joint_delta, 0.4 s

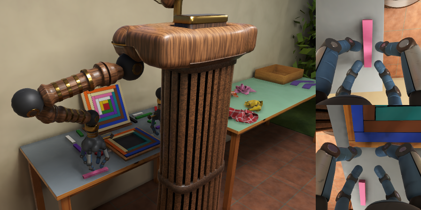R joints 71 61 -133 138 43 -89 126, 318 -184 862, -6 0 -100, 69 -73 -4, 47, tips 0 -33 179, 34 0 179, 0 34 179, -33 0 179. L joints 88 84 -145 142 39 -65 108, 274 354 862, 0 0 -100, -78 -63 0, 47, tips 0 34 179, 34 0 179, 0 -33 179, -34 0 179. Torso joints 454. Base. Camera -905 949 1715, 70 -62 -36, -66 -75 1

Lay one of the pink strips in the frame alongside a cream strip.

R628616438525483607415501t500500500i500500500m499500500r500500500 L499500500500500499500500i500500500m500501500r500500500 B500500500
